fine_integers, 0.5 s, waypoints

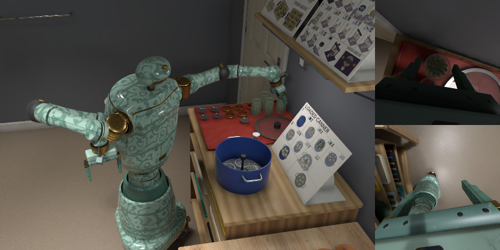R 229 -419 196, 0 0 -100, -48 -88 0, 110. L 478 753 92, 26 34 -90, 79 -61 0, 73. Base. Camera 1132 -1045 1100, -51 66 -54, 80 60 -1
22909,-41894,19555,30419,-7790,59,11000,47751,75293,9237,-25942,-12713,-5851,7302,0,0,0

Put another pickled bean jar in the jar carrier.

22914,-41923,19555,30418,-7792,56,11000,47714,75324,8285,-25950,-12696,-5861,3302,1,15,-3
